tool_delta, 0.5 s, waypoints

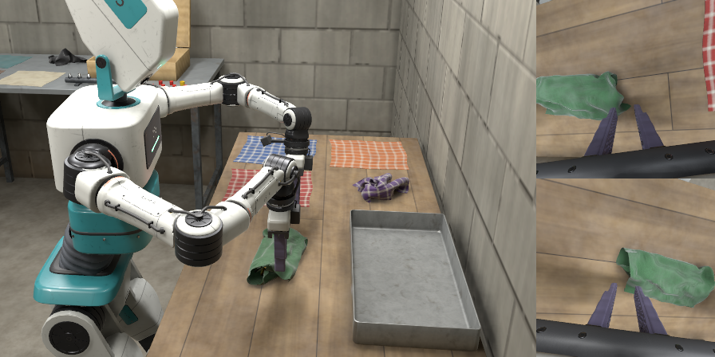R 30 806 1319, 2 99 17, 10 -17 98, 34. L 72 806 1573, -2 98 -17, 10 17 98, 34. Base. Camera 876, 0 41 91, 100 0 0

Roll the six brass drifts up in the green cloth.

R490517539519500500500 L490493538481500500500 B500500500
